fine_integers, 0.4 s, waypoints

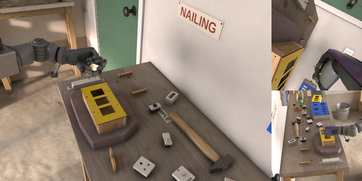R 740 148 164, 38 -90 -24, 92 39 0, 0, tips 18 43 103, 20 52 102, 5 46 100, -8 29 70, -17 31 62. Base. Camera 545 -482 601, 37 70 -62, 89 -44 3
73991,14831,16362,10441,15758,-8239,0,1799,4254,10253,1988,5212,10203,526,4596,9982,-794,2947,6983,-1701,3120,6186,0,0,0

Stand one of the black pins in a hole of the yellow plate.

75595,6842,16292,9224,15973,-7796,0,1797,4443,10151,2027,4910,9993,516,4665,10051,-813,2928,6933,-1685,3170,6273,-7,-3,-3
